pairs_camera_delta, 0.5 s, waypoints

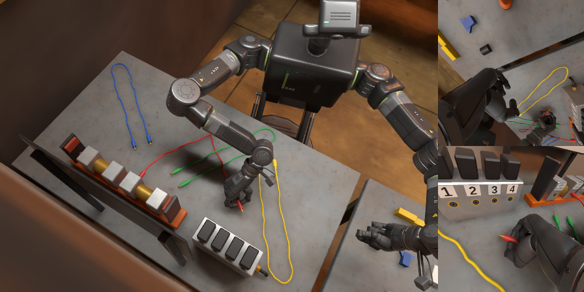R 69 207 1098, 13 75 64, -94 30 -16, 1, tips 18 35 106, 18 58 107, 6 44 68, -10 40 61, -21 40 55. L 392 256 910, -84 -11 54, -45 -42 -79, 15, tips 17 -26 107, 17 -68 108, 6 -43 74, -10 -40 66, -22 -39 60. Base. Camera 1943, 2 -44 -90

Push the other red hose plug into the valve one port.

R: position x=+1 y=-33 z=-66 rotation rx=+0.0 ry=-0.1 rz=+0.0 grip=-1 thumb thumb_x=+0 thumb_y=+10 thumb_z=-5 index index_x=+2 index_y=-10 index_z=-5 middle middle_x=+0 middle_y=+0 middle_z=-5 ring ring_x=+0 ring_y=+1 ring_z=-4 little little_x=+0 little_y=+1 little_z=-3 | L: position x=+0 y=+0 z=+0 thumb thumb_x=+0 thumb_y=+1 thumb_z=-1 index index_x=+0 index_y=+1 index_z=-1 middle middle_x=+0 middle_y=+0 middle_z=+0 little little_x=+0 little_y=+0 little_z=+0 | base forward=+0 left=+0 turn_left=+0.0
